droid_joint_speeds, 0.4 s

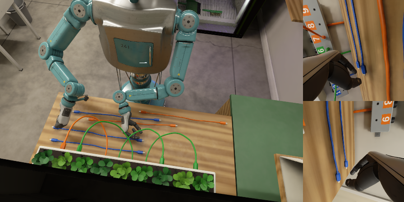R joints 37 45 -50 111 -4 -84 23, 521 -341 67, 15 -68 -72, 98 21 2, 7, tips 15 31 124, 15 63 125, 7 44 74. L joints 51 3 -80 82 -20 -104 30, 516 85 44, 25 80 -54, -96 29 -1, 7, tips 15 -31 124, 15 -63 125, 6 -44 74. Torso joints 304. Base. Camera 765 156 975, -44 -3 -90, -14 99 3

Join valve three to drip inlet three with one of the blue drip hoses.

[0.33, -0.34, -0.01, -0.75, 0.04, 0.33, -0.19, 0.92, 0.000, 0.000, 0.000, 0.000, 0.000, 0.000, 0.000, 0.000, 0.000, 0.28, -0.23, 0.04, -0.81, 0.21, 0.54, 0.06, 0.92, 0.000, 0.000, 0.000, 0.000, 0.000, 0.000, 0.000, 0.000, 0.000, 0.000, 0.000, 0.000, 0.000]
